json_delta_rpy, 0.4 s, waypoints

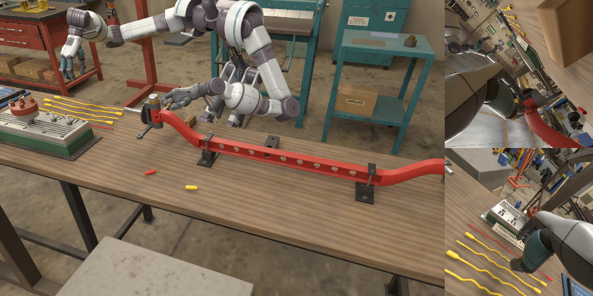R 826 -255 1022, 3 -6 -100, 93 37 0, 55, tips 21 21 153, 30 96 155, 6 96 154. L 708 242 959, 95 30 4, -30 95 0, 8, tips 22 -40 153, 30 -65 153, 5 -71 155. Base. Camera 1494 1160 1578, -64 -51 -58, -62 78 -1

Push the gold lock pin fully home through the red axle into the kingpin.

{"right": {"position": {"x": 0.0, "y": 0.0, "z": 0.3}, "rotation": {"roll": 0.0, "pitch": 0.0, "yaw": 0.5}, "thumb": {"thumb_x": 0.1, "thumb_y": -0.3, "thumb_z": 0.0}, "index": {"index_x": -0.1, "index_y": -0.3, "index_z": 0.0}, "middle": {"middle_x": 0.0, "middle_y": 0.1, "middle_z": 0.0}}, "left": {"position": {"x": 0.4, "y": 0.7, "z": 0.0}, "rotation": {"roll": 0.4, "pitch": -1.4, "yaw": 0.0}, "grip": 0.00, "thumb": {"thumb_x": -2.3, "thumb_y": -14.7, "thumb_z": -4.6}, "index": {"index_x": -0.4, "index_y": 4.1, "index_z": -1.6}, "middle": {"middle_x": 1.1, "middle_y": 12.0, "middle_z": -5.9}}}
